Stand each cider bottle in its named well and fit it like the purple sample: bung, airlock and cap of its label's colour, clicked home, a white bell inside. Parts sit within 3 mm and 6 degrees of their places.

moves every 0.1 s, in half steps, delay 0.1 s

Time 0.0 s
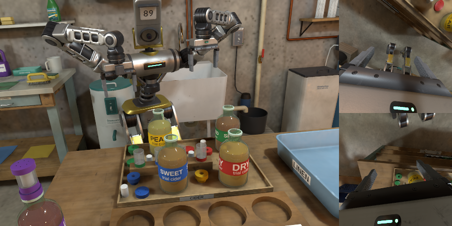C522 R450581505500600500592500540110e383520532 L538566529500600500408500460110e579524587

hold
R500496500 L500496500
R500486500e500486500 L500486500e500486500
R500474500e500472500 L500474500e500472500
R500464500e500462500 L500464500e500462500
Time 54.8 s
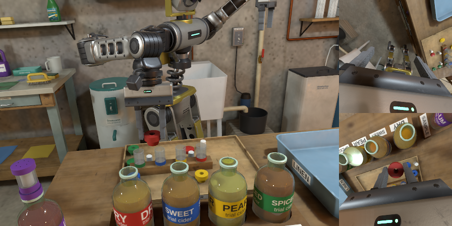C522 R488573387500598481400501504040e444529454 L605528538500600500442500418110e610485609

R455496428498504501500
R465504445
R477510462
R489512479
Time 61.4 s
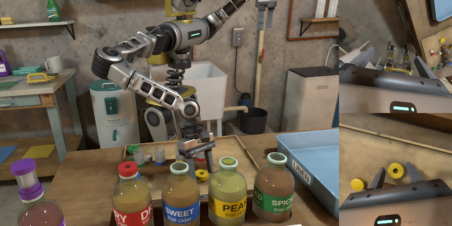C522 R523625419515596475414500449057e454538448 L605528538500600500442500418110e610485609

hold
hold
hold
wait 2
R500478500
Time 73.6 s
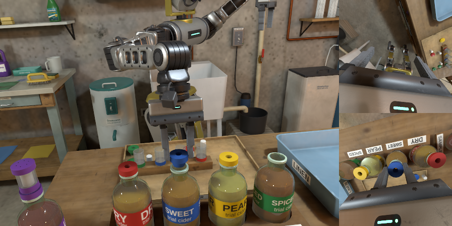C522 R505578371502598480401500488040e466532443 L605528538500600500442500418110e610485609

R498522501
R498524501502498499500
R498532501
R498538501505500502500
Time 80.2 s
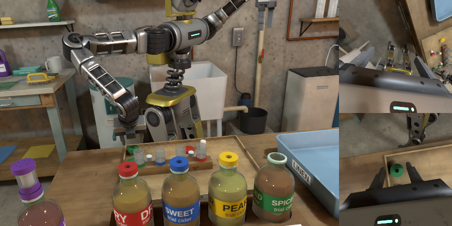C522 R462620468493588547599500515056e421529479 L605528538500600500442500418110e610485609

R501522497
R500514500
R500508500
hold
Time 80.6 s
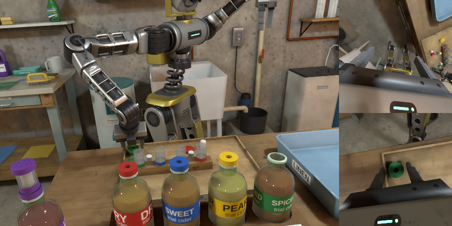C522 R462625468493588547599500515056e423530476 L605528538500600500442500418110e610485609

hold
R500498500500500500468
hold
hold
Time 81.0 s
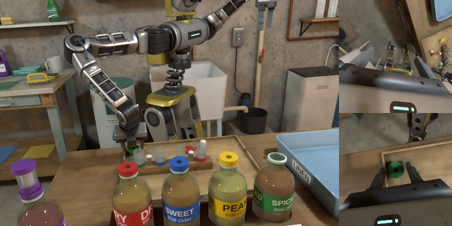C522 R462625468493588547599500515056e423530476 L605528538500600500442500418110e610485609

hold
hold
hold
R502480499e491502515
R505456496500502500500
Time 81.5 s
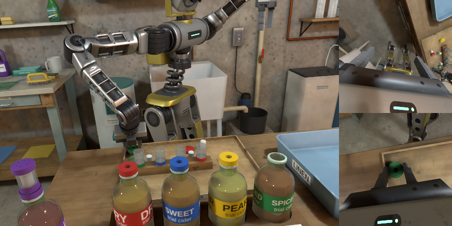C522 R462625468493588547599500515039e423530476 L605528538500600500442500418110e610485609

R520436485500508500500
R537424471500518500500
R556424454501534502500e502508495
R570430441502548499500
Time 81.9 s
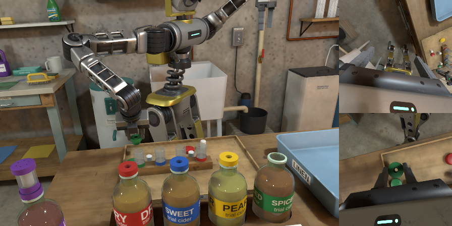C522 R468610463498588547600500504039e421529480 L605528538500600500442500418110e610485609

R575442437502556499500
R574454439502560499500
R572462440500560500500
R570464441500560500500e517508475
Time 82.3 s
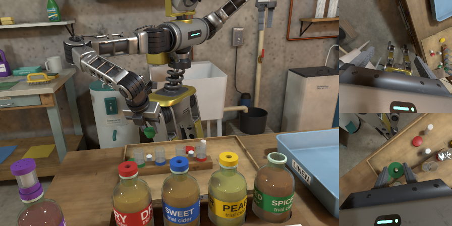C522 R484598450518588545593500462039e424531474 L605528538500600500442500418110e610485609

R571466438499560498500e515510478
R570470436499560498500e519506474
R568472435500560500500e521504473
R570472435498560501500
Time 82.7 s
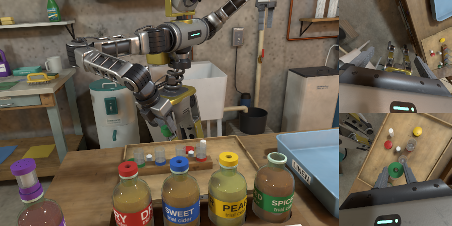C522 R500591436536588532566500425039e428532468 L605528538500600500442500418110e610485609

R570472435498560501500
R568474435500560500500
R567476434500560500500
R566476432499560498500
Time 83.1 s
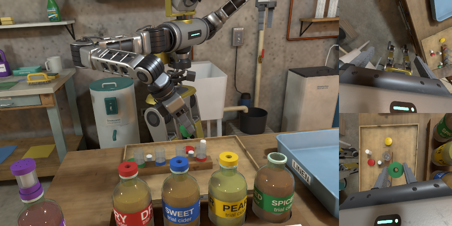C522 R516585422546588513526500404039e434532462 L605528538500600500442500418110e610485609

R567476434499560498500
R567478434500560500500
R564480433500560500500
R564480431500560500500
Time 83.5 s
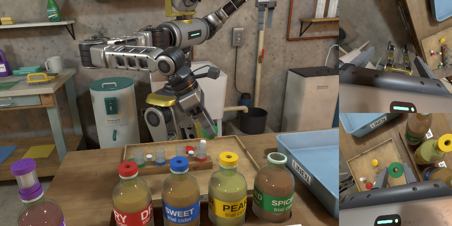C522 R531579407547588491481500402039e444531453 L605528538500600500442500418110e610485609

R564480431498560501500
R566480432498560501500
R571480428500556500500e595488463 Le499500498
R574480424500550500500e610484467
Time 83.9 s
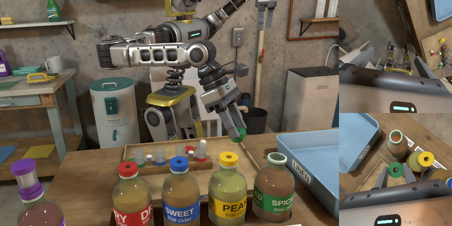C522 R546575392539588472440500420039e460531445 L605528538500600500442500418110e610485609

R566484432498536501500e602486479
R555492446498520501500
R539498459498510501500
R527506473
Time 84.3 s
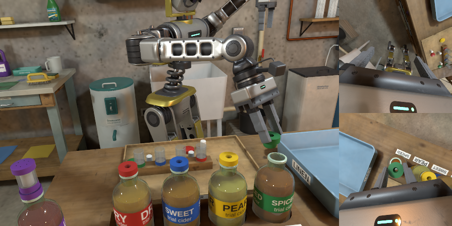C522 R560572378531588464424500435039e482528440 L605528538500600500442500418110e610485609

R513512485
R502512495
R497508499
R498504501
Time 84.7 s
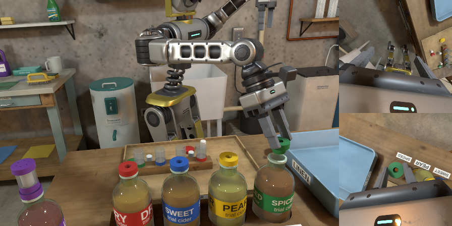C522 R562575375530588463423500436039e489528440 L605528538500600500442500418110e610485609

hold
hold
hold
R498510501
R499518503
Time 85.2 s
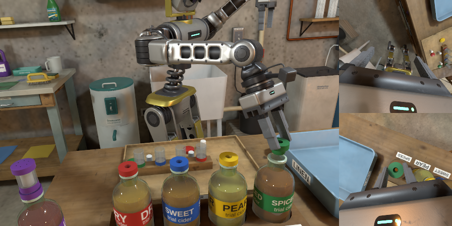C522 R562575375530588463423500436039e489529440 L605528538500600500442500418110e610485609

R499520503
R500520500
R500524500
R500528500503500501500
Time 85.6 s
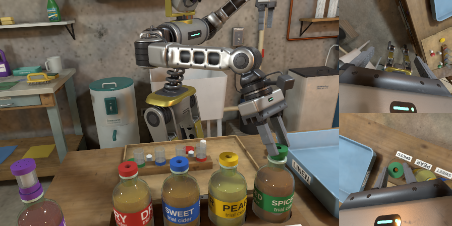C522 R562579376531588463423500436039e488530440 L605528538500600500442500418110e610485609

R501538502
R501544502506500504500
R501554502507500506500
R501562502510500507500
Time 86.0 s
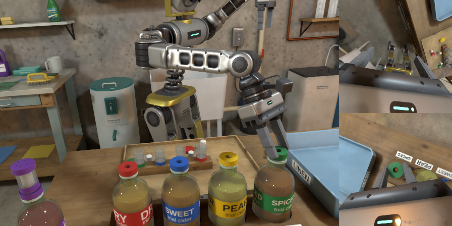C522 R562581375531587463423500436039e489531440 L605528539500600500442500418110e610485609

R500554500
hold
hold
R500542500506500504500
R500528500503500503500
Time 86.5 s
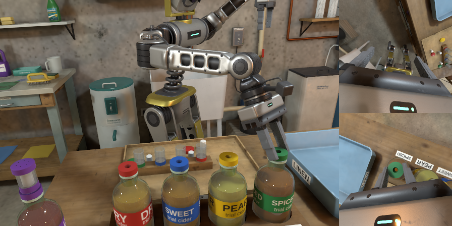C522 R562582375531588463423500436038e490532440 L605528539500600499442500418110e610485609

R500514500503500501500
R500504500500500500513
R500500500
hold
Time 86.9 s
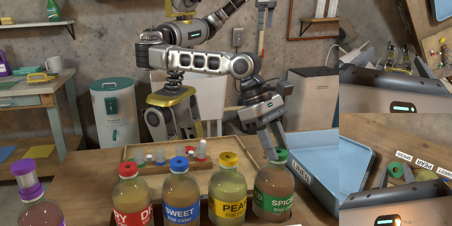C522 R562582375531588463423500436044e488532440 L605528538500600500442500418110e610485609

hold
R501498502
R500492500
R500482500
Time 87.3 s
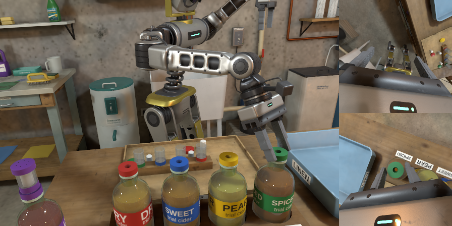C522 R562582376531588463423500436051e488531440 L605528538500600500442500418110e610485609

R502478499
R502480499
R502488499501498502500
hold
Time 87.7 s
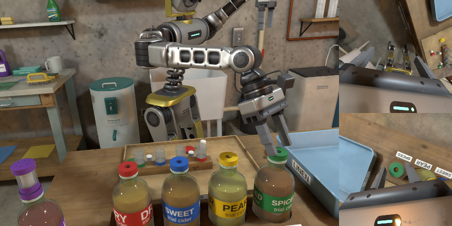C522 R562578375531588463423500436051e488530440 L605528538500600500442500418110e610485609

R502500499500500500500
R500500500500500500472
R500500500500500500500
hold
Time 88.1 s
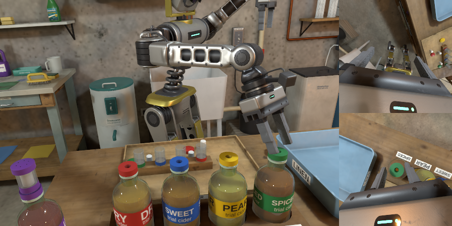C522 R563577375530588463423500436036e489530440 L605528538500600500442500418110e610485609

hold
R500504500
R500514500
R500524500
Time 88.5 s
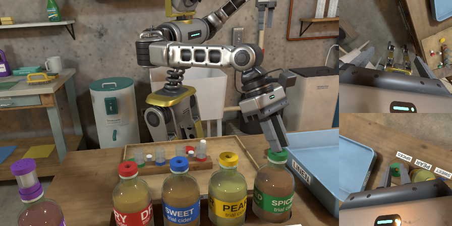C522 R563578375530588463423500436023e489530440 L605528538500600500442500418110e610485609

R500528500503500501500
R500540500506500504500
R500552500507500506500
R498564501507500506500
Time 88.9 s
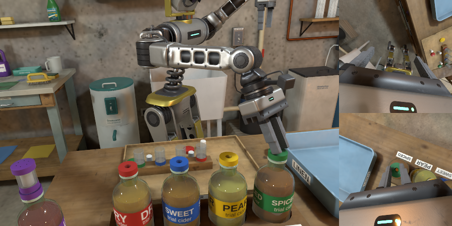C522 R563579375531588463423501436023e490531440 L605528539500600500442500418110e610485609

R498562501
R498564501510500507500
hold
hold
